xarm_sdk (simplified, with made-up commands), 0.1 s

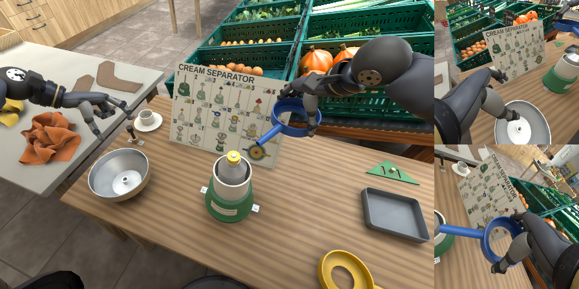R 540 -127 1051, 0 0 -100, 88 48 0, 96, tips 16 -18 120, 22 112 120, 4 111 123, -13 107 122, -28 104 102. L 491 361 991, -25 -53 -81, -90 44 -1, 84, tips 15 3 124, 24 -97 125, 6 -96 125, -10 -40 66, -21 -40 59. Base. Head 9 50. Camera 126 12 1406, 63 10 -77, 15 -99 0
right.set_servo_cartesian([540.4, -126.7, 1051.3, -180.0, 0.0, 118.7])
right.set_gripper_position(850)
right.move_thumb(15.6, -18.0, 119.8)
right.move_index(21.6, 111.6, 120.1)
right.move_middle(4.0, 111.2, 122.9)
right.move_ring(-12.6, 107.0, 121.7)
right.move_little(-28.3, 104.3, 102.3)
left.set_servo_cartesian([490.8, 361.5, 990.9, -179.5, -35.7, -116.2])
left.set_gripper_position(745)
left.move_thumb(14.9, 2.7, 124.5)
left.move_index(23.8, -96.5, 125.4)
left.move_middle(5.8, -96.4, 125.0)
left.move_ring(-10.2, -40.1, 66.2)
left.move_little(-21.4, -39.5, 59.2)
base.move(0.0, 0.0, 0.0)
head.move(8.6, 50.4)

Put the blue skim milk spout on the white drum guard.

right.set_servo_cartesian([542.5, -90.7, 1079.0, -180.0, 0.1, 114.6])
right.set_gripper_position(846)
right.move_thumb(11.8, -6.6, 122.0)
right.move_index(20.7, 98.0, 124.1)
right.move_middle(4.7, 101.3, 124.4)
right.move_ring(-11.7, 99.9, 123.6)
right.move_little(-28.2, 104.4, 102.4)
left.set_servo_cartesian([490.8, 361.6, 990.9, -179.5, -35.7, -116.2])
left.move_thumb(14.8, 3.1, 124.2)
left.move_index(23.8, -96.7, 125.3)
left.move_middle(5.8, -96.2, 125.0)
left.move_ring(-10.3, -40.0, 66.2)
left.move_little(-21.0, -39.6, 59.3)
head.move(8.7, 50.4)
